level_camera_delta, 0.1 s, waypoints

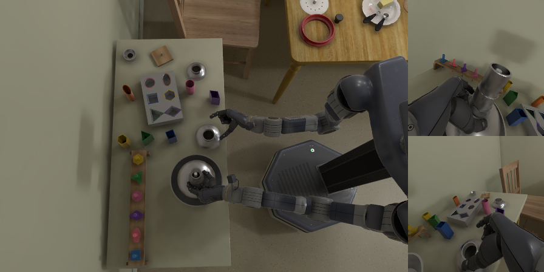R 66 1389 400, -71 63 -31, -40 0 92, 56, tips 15 -2 125, 15 95 126, 6 43 74, -10 40 65, -21 39 59. L -18 1342 178, -47 58 66, 81 0 58, 39, tips 14 -9 125, 14 -79 125, 6 -45 63, -10 -43 56, -22 -42 51. Base. Camera 1499, 1 97 25, 100 -1 0

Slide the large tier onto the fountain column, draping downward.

R495514498500499500494t500507501i500494501m500500499r500500498l500500498 L499499500501498500501t500501500i499499500m500501501r500500500l501501501
